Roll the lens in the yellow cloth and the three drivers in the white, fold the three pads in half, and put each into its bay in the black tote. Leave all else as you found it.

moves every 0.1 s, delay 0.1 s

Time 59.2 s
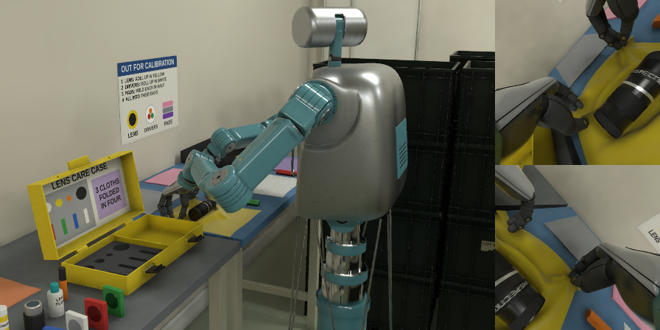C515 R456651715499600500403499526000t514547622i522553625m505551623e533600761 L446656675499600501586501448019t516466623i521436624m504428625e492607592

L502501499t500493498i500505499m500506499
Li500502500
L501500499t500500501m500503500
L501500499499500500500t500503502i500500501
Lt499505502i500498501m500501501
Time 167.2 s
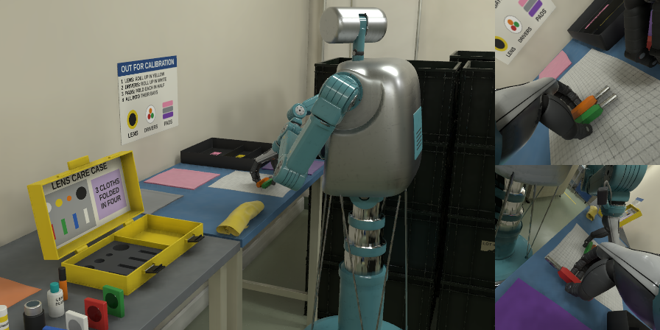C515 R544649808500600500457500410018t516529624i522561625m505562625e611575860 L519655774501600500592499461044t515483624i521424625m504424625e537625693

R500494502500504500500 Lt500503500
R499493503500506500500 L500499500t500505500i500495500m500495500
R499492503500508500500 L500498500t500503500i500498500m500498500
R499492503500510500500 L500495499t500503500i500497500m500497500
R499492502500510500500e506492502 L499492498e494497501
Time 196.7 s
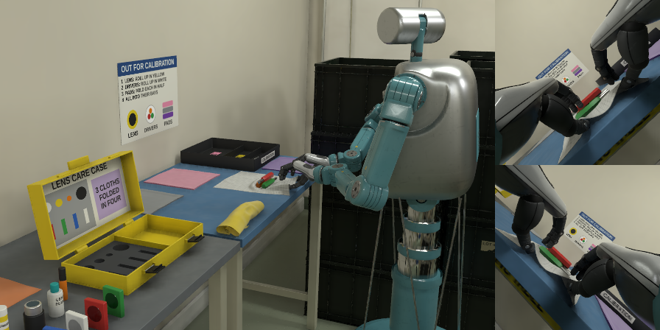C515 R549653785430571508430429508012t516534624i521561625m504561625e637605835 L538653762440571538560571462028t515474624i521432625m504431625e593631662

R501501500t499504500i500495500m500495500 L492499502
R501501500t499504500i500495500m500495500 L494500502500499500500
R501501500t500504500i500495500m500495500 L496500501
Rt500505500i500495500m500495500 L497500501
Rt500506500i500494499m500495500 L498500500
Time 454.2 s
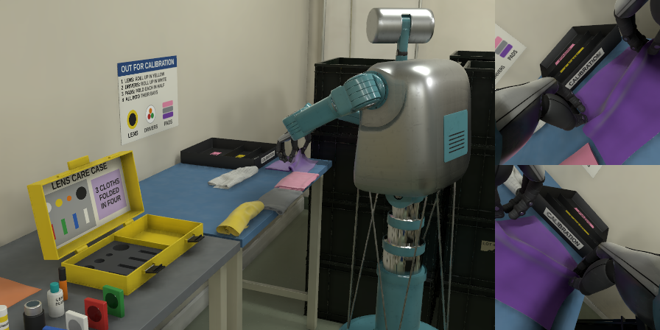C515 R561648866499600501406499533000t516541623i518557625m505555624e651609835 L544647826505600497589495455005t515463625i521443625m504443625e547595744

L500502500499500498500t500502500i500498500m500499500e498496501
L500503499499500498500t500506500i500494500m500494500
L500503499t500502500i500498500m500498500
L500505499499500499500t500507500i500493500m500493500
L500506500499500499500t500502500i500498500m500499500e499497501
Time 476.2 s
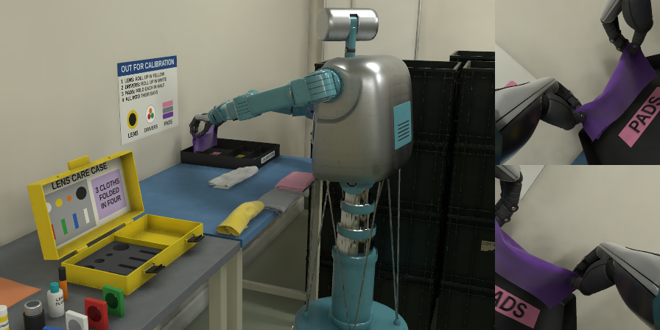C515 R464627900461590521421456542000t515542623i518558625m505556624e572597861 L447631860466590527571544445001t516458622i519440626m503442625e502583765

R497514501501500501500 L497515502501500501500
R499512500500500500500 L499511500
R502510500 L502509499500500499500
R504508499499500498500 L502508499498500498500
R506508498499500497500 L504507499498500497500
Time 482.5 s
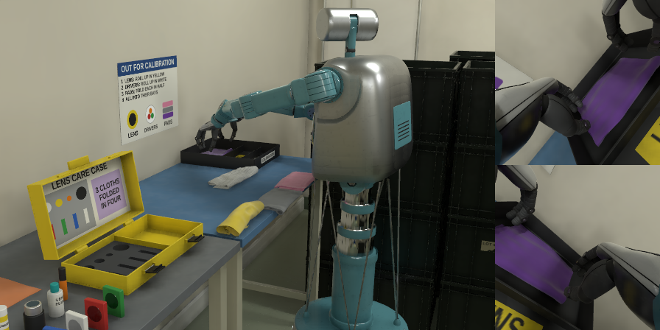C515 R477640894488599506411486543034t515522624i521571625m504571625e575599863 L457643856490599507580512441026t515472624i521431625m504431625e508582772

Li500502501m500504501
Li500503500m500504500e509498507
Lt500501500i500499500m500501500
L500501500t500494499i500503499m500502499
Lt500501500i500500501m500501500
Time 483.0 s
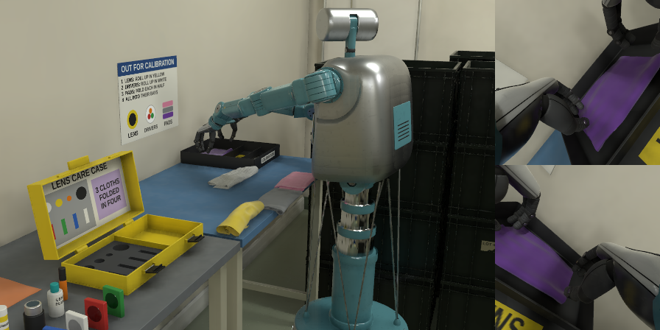C515 R477640894488599506411486543034t515522624i521571625m504571625e575599863 L455645858492599507580511440019t516470624i521435625m504436625e517581781

R499500500 Lt500496499i500504499m500502499
R497500498 L499500497500499500500t501492498i500507498m500504499e488503489 B500500498
R495500494500499500500 L496500493t500501500i500501499m500499500e479505480 B500499495
R492500490500498500500 L493501488500498500500t500499500i500501500m500500501 B500499491
R489501487500497500500 L492500486500497500500t499506502i500497502m500498501 B500499488
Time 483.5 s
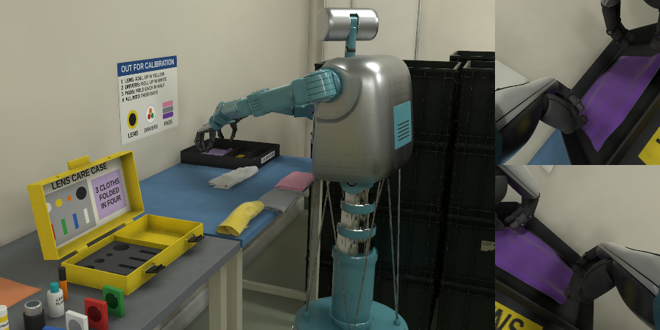C515 R477640894488599506411486544034t515522624i521571625m504571625e575598862 L455645857491599507580511441008t516463623i521441624m504439624e513582778

R486500485500497500500 L491500483500497500500 B500498486
R485500484500497500500 L489500481500497500500 B500498485
R485499484500497500500 L489500481500497500500t500501500 B500498485
R486500484500497500500 L490500482500497499500 B501498486
R488500487500498500500 L491500484 B501498487
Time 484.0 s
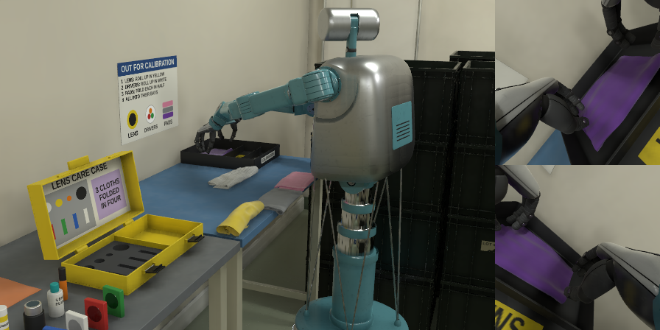C515 R477640894488599506411486543034t515522624i521571625m504571625e574594860 L456645857491599507580511441016t515469624i521438626m504437625e504584772

R491501490500498500500 L493500488500498500500 B500499490
R494499493 L495500492 B500499493
R497499496 L498500496
hold
hold
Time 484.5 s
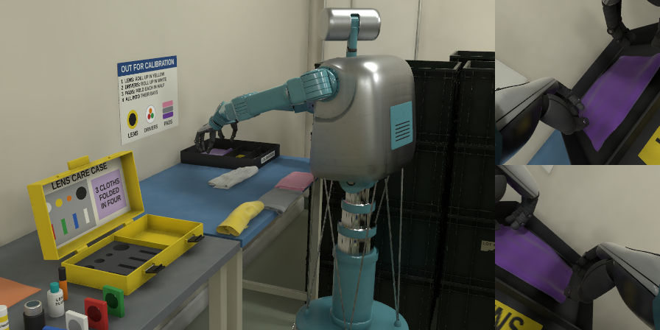C515 R477640894488599506411486544034t515522624i521571625m504571625e573590859 L456645858491599507580511440016t515469624i521438626m504437625e500584771

hold
hold
hold
L499502501501501501500i500502500
L497505502502503503500t500495499i500504499m500501500
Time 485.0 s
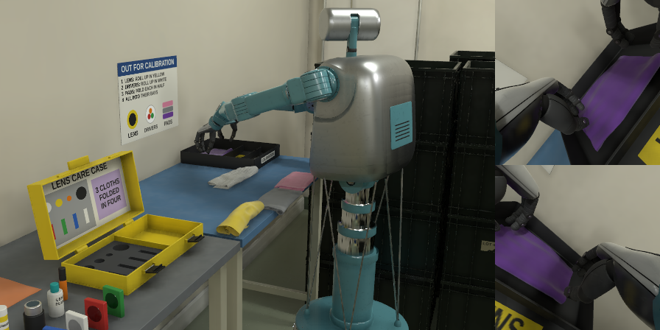C515 R477640894488599506411486544034t515522624i521571625m504571625e573590859 L455645858491599507579511440016t515469624i521438626m504437625e500584771

L496507502502504503500t500498500i500503500m500502500
L496508503503504503500t500498500i500503500m500501500
L497508503502503503500t501493498i500506498m500503499
L498508502502503503500t500500501i500501500m500501500
L498507501t500495499i500503499m500502500
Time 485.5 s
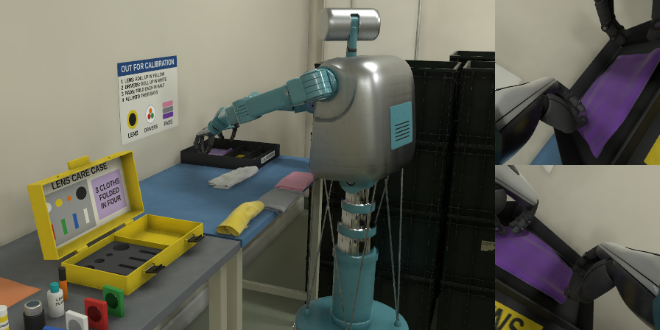C515 R477640894488599506411486544034t515522624i521571625m504571625e573590859 L454649859486598512575518436006t516463623i521444624m504440625e501587771

L498507500t499502501i500497501
L499507501t500498500i500501500
L499507501t500502501i500498501m500501500
L500506500
L500505500
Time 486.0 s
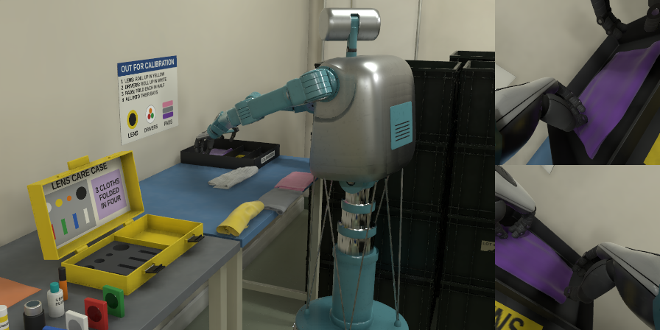C515 R477640894488599506411486544034t515522624i521571625m504571625e573590859 L453653860486598513574519435006t515464624i521443625m504441625e504588773

L499504500i500499500
L500503500
hold
L501503499t500502500
L502503499499500499500
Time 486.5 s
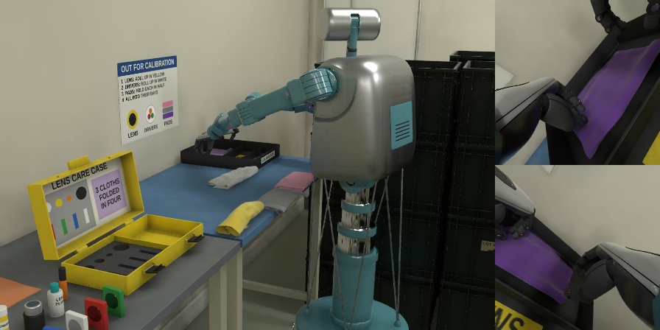C515 R477640894488599506411486544034t515522624i521571625m504571625e573590859 L453654860485598513574519435007t515464624i521442625m504442625e504589774

L503503498
L505502498
L505502497499500499500t500504501
L506502497
L506502497499500499500t500505502
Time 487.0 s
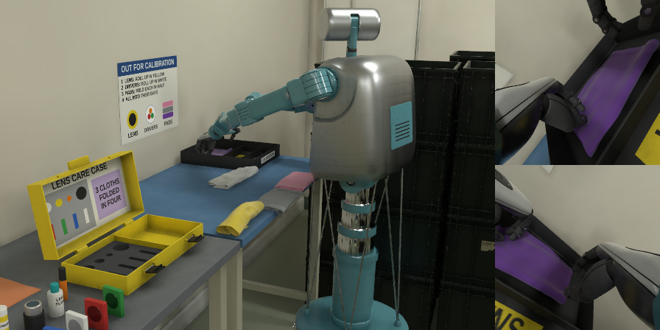C515 R477640894488599506411486544034t515522624i521571625m504571625e573590859 L455654859487598512574518435006t515463624i521442626m504442625e503589772

L507503497499500499500
L507503497499500499500
L507503497499500499500
L506503497499500498500t500505501
L506503497
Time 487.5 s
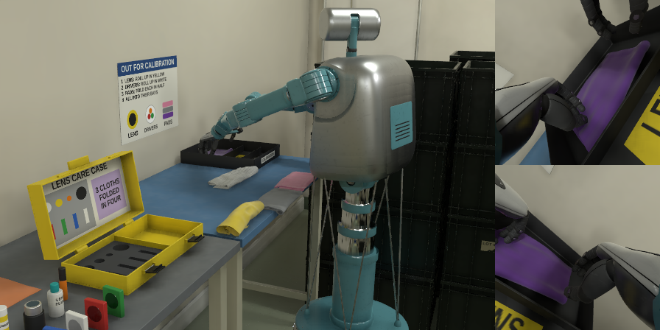C515 R477640894488599506411486544034t515522624i521571625m504571625e573590859 L458654858488599511574516435007t515464624i521442626m504442625e501590769

L505503497499500499500
L504503497
L503503498
Lt501505501
L502503499
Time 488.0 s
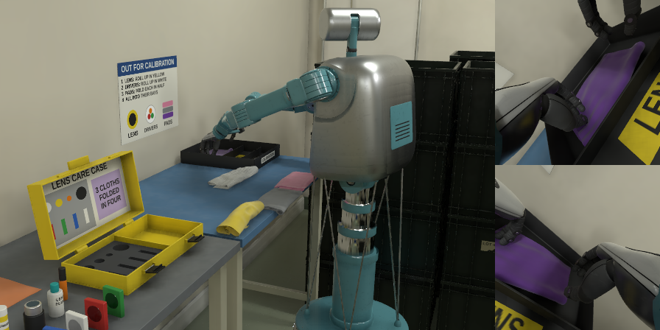C515 R477640894488599506411486544034t515522624i521571625m504571625e573590859 L460654857489599510574515435008t515464624i521442626m504442625e500590767

hold
hold
L500499499t500502500i500501499
L499496499t500499500i500502500m500502500
L498494499t500496499i500503499m500501500
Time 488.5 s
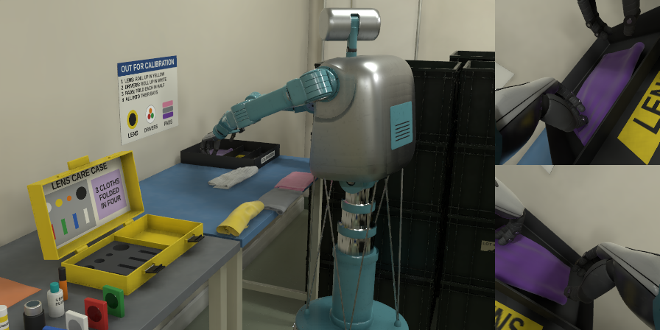C515 R477640894488599506411486544034t515522624i521571625m504571625e573590859 L460653857489599510574514435008t515465624i521443625m504442625e500590767

L497493499501500501500t501490497i500505498m500502499
L495495500501500502500t501485495i499509497m500504498
L491499502501500502500t501486495i499508497
L488500505502500502500t499502502i500500502m500503501
L485500506502500502500i501501502
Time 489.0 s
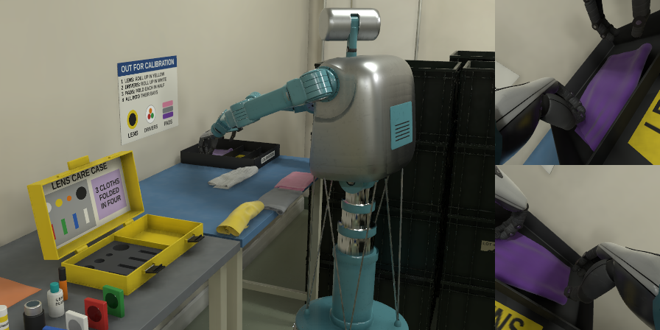C515 R477640894488599506411486544034t515522624i521571625m504571625e573590859 L457651857487599511574517435000t515456622i520447624m504446623e499589767

L483500506502500502500t500501502i501503501m500502502
L483500506502500502500t501499500i500503499m500501500
L486501505502500502500t502488496i499509496m500504498
L490501504t503478491i498515493m501508496
L494502503t502485494i499511496m500505498
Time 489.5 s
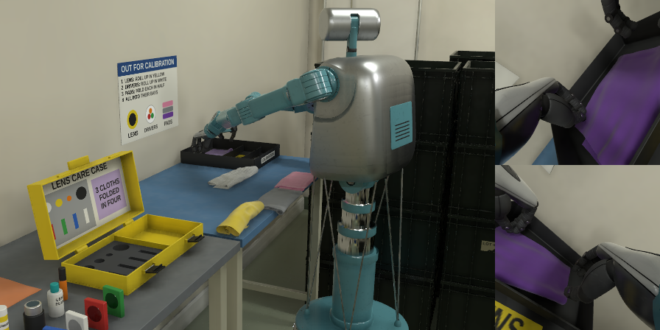C515 R477640894488599506411486544034t515522624i521571625m504571625e573590859 L449652860484598515573522436000t514457624i521449625m504449624e504588774

L497503501t502495498i500505498m500501500
L498505501t501499499i501503499m500499500
L499507500i500502499
L500507500500499501500t501498499
L500506499
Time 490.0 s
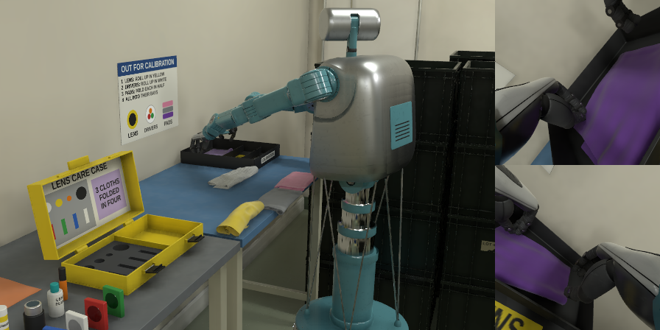C515 R477640894488599506411486544034t515522624i521571625m504571625e573590859 L447654860484598515573522436000t514458623i522449625m504449624e510588780

L501503499t501493498i499505498m500502499e498501498
Lt502483493i499512495m500505498e495501495
Lt504474488i498518492m500509496
Li497518491
hold
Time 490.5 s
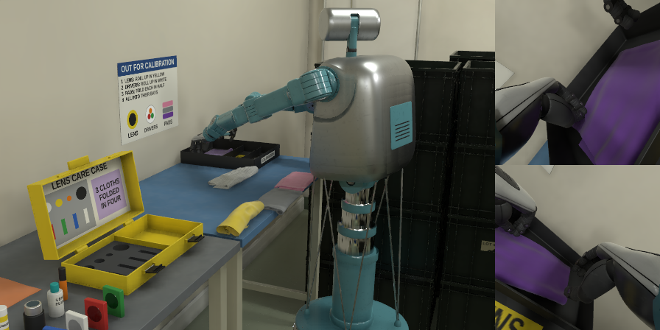C515 R477640894488599506411486544034t515522624i521571625m504571625e573590859 L447655860483597515574523436000t513453622i522450625m503450624e511588781

hold
L500501500
Li497516492
L501502500
L501502500
L502501500
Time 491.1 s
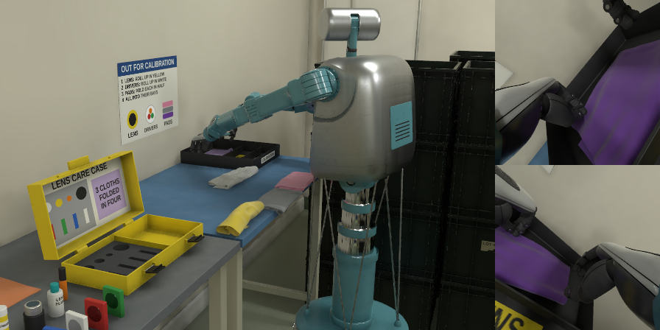C515 R477640894488599506411486544034t515522624i521571625m504571625e573590859 L448655860483597515574523436000t513452622i522451625m503450624e512588781

L503502499
L503502498
L503501498
L504501498499500499500
L504501498
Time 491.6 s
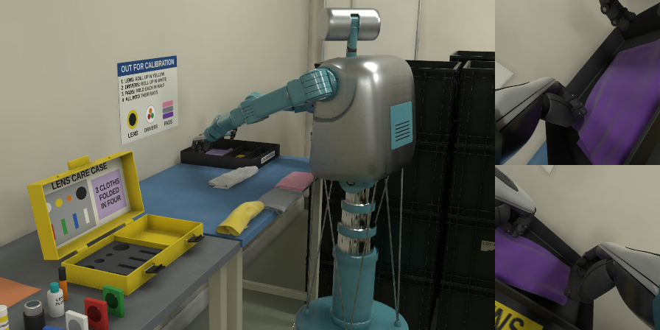C515 R477640894488599506411486544034t515522624i521571625m504571625e573590859 L449655860483597515574523436000t513452622i522451625m503450624e508589777

L504501498
L504502498500500499500
L504502498
L504501498499500499500
L504501498
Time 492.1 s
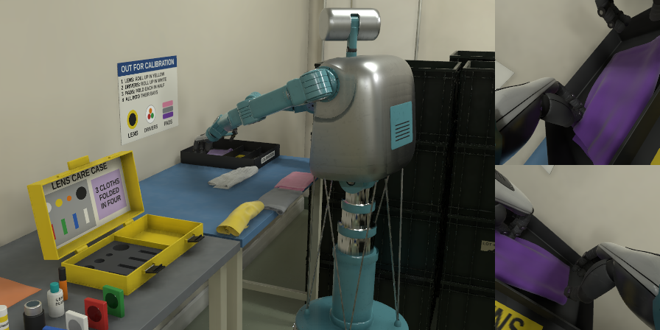C515 R477640894488599506411486544034t515522624i521571625m504571625e573590859 L451655859484598514574521436000t513452622i522451625m503450624e505589774

L504501498499500499500
L503502498
L502501498
L502501498
L502502499499500499500
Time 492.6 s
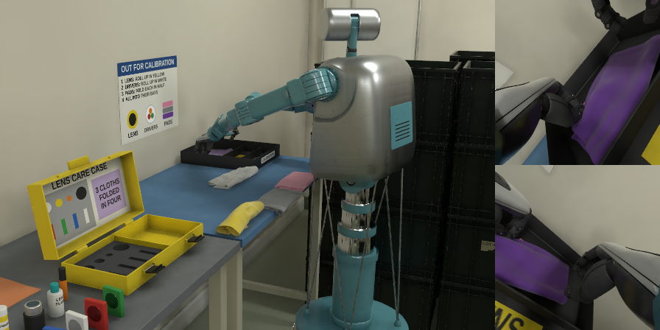C515 R477640894488599506411486544034t515522624i521571625m504571625e573590859 L453655858485598513574520436000t513452622i522451625m503450624e503589772

hold
hold
R500497498500499500500
R501493496
R503490494500498500500e508506508
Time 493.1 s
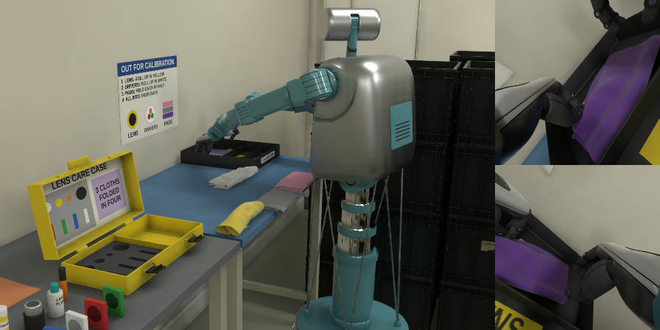C515 R477639894488599506411486543034t515522624i521571625m504571625e573591859 L453655858486598512574519436000t513452622i522451625m503450624e503589772

R504488493500497500500e509506510
R504487492500497500500
R503486491499497500500
R503487492499497500500
R503489493500497500500
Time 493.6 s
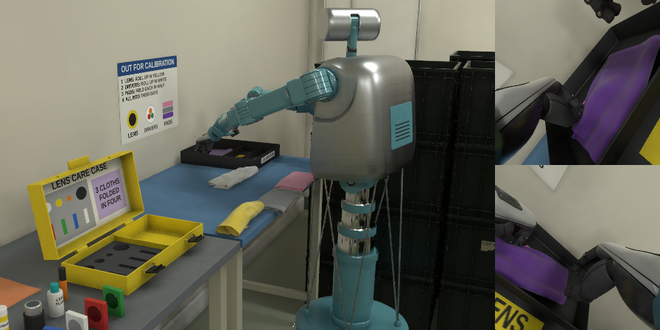C515 R479633890487599506409486539034t515522624i521571625m504571625e578594862 L453655858486598512574519436000t513452622i522451625m503450624e503589772

R503491494
R502493496500498500500
R501496498
hold
hold
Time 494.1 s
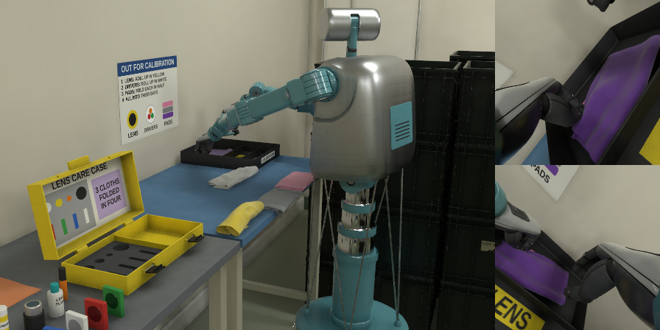C515 R480628887487599505408486536034t515522624i521571625m504571625e579595864 L453655858486598512574519436000t513452622i522451625m503450624e503589772

hold
L500501499
L499501496 B500500498
L496502493500499500500 B500500495
L494502490500498500500 B500500492
L493501488500498500500e492498490 B500499489
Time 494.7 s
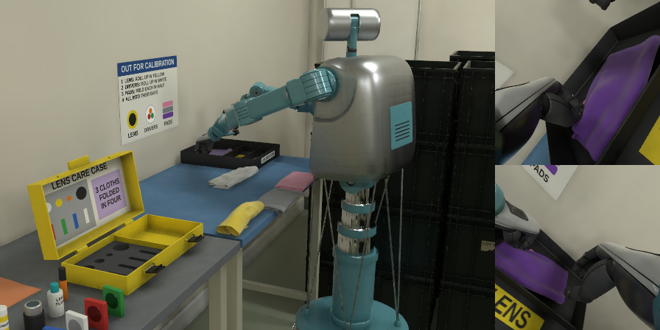C515 R481628888487599505408486536034t515522624i521571625m504571625e580595864 L453655858486598513574519435000t513452622i522451625m503450624e502589771

L491502486500497500500e491497488 B500499487
L490501484500497500500 B500500486
L490501482500497500500 B500500485
L489502481500497500500 B499499484
L489502481500496499500 B499499484
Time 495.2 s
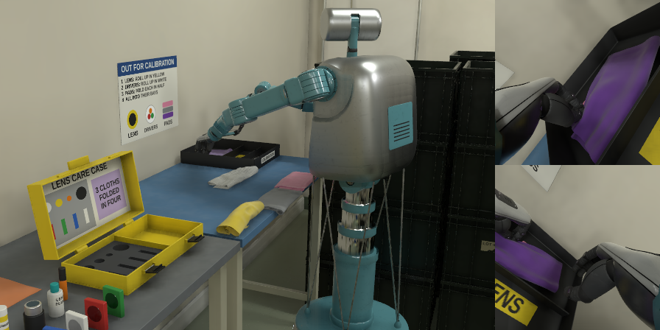C515 R487628894487599506410486541034t515522624i521571625m504571625e585595865 L453655858485598513574520435000t513452622i522451625m503450624e497588769

L489501481500496499500 B500499485
L489502482499497500500 B500500485
L490502484499497500500 B500500486
L491501485500497500500m502507496 B500500487
L492502487500498500500 B500499489
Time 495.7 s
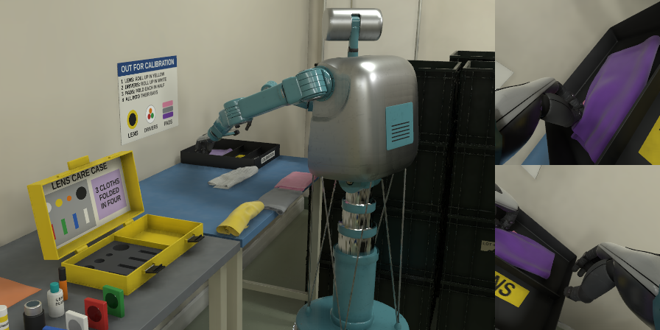C515 R495628901487599507412486546034t515522624i521571625m504571625e591595866 L453655858486598512574519435000t513452622i522451625m503450624e493589768

L494502490 B500499491
R502500502 L502499502 B500500501
hold
hold
hold
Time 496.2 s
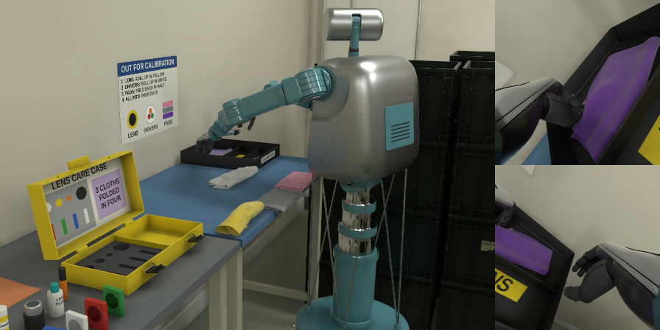C515 R498628902487599507413486547034t515522624i521571625m504571625e593595866 L454655858486598513574519436000t513452622i522451625m504450624e492589768

hold
L500501501
hold
hold
hold
hold
R500501501
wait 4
L499501500497499497500
L499500500495499494500
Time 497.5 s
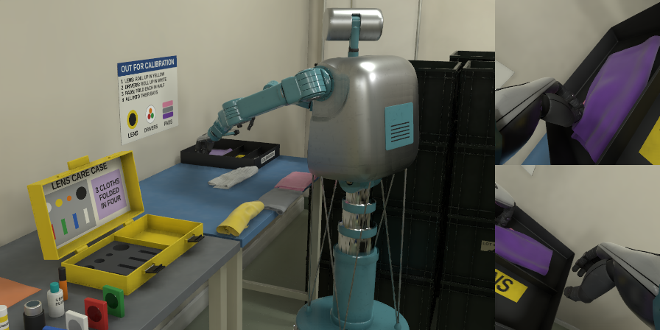C515 R497628902487599507413486547034t515522624i521571625m504571625e593595866 L453655858486598513574519436000t513452622i522451625m504450624e492589768

L499500500493498492500t504486493i498511494m500505497
L500501500492498491500t503499499i499502498m500499499
L500501500493499492500t502510503i500494501m500494501
L500501500494499493500m500495501
L500501500494499493500t501511502i500493500m500493501
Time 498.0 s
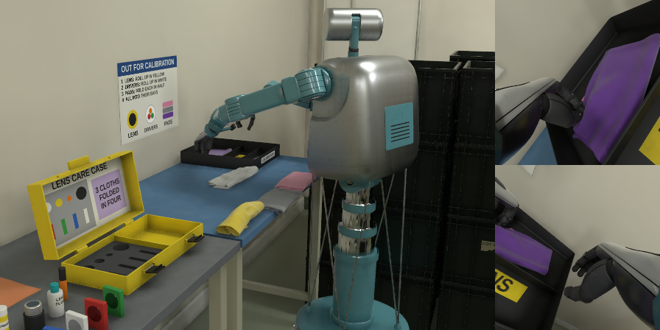C515 R497628902487599507413486547034t515522624i521571625m504571625e593595866 L454655857499600501577501436000t514454622i522448625m504448624e494586774

L500501500495500494500t501507501i499494500
L500501500495500495500t501509501i499492500m501492501
L501501500496500496500t501508501i499493501m501493501
L501500500496500496500t501510501i499492501m501492501
L501501500497500496500t501510500i500492501m500492501
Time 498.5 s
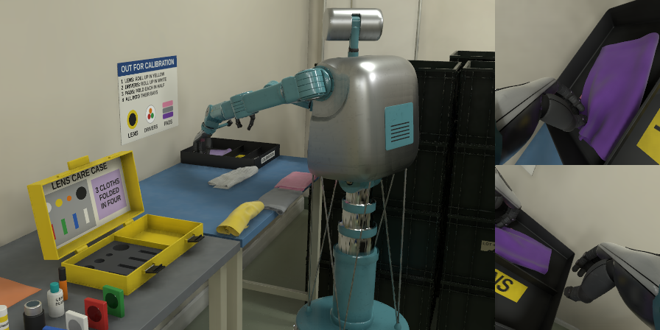C515 R497628902487599507413486547034t515522624i521571625m504571625e593595866 L454655856510599492577487437009t515464624i521440625m505440625e499584782

L501501500498500497500t500510500i500492501m500493501
L501501500t500509500i500491501m500493501
L501501500499500500500
L502502499t500507500i500491500m499494500
L502502499t500503500i501495500m499497500
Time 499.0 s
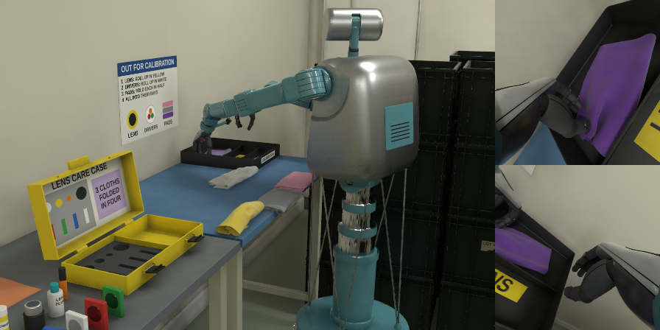C515 R497628902487599507413486547034t515522624i521571625m504571625e593595866 L455654856514598489576482438027t515474624i520433625m505432625e502583786

L502502498500499501500t500499500i501499500m499499500
L502502498i501499500
L502502499501500501500t500495500i500502500m500502500
L502502499t500495500i500503500
L503502498t500497500i500502500
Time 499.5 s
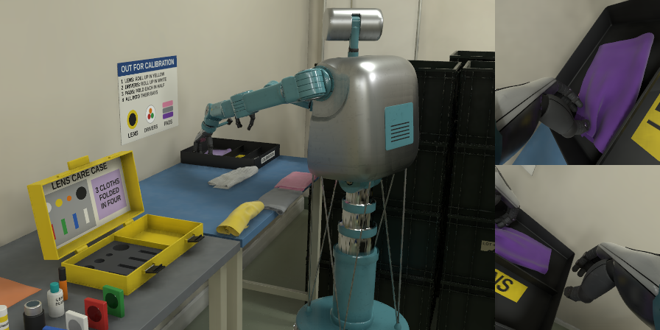C515 R497628902487599507413486547034t515522624i521571625m504571625e593595866 L456654855513599490577483438028t515473624i521431624m504430625e498584782

L502501498500500501500t500501500i500499500m500499500
L502501499t500505501i500497501m500498501
L501501500501500501500t500509501i500494501m500495501
L501501500501500501500t500509501i500494501
Lt500508500i500494500m500496500
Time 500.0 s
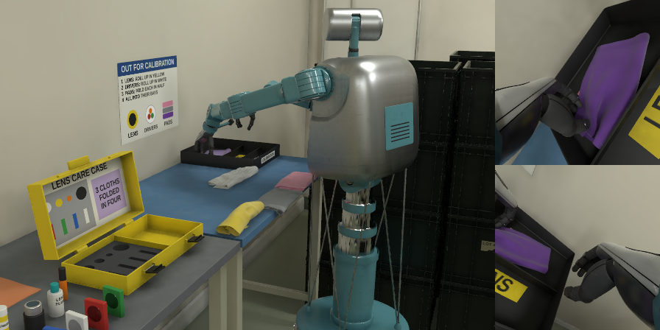C515 R497628902487599507413486547034t515522624i521571625m504571625e593595866 L457654855512599491577485437028t515474624i521431625m504430625e496584778

Lt500506500m500497500
Lt500505500i500495500m500497500
Li500496501
Li500496501
Lt500499500i500497501
R500500501e497503495 Lt500494500i500501500m500501500
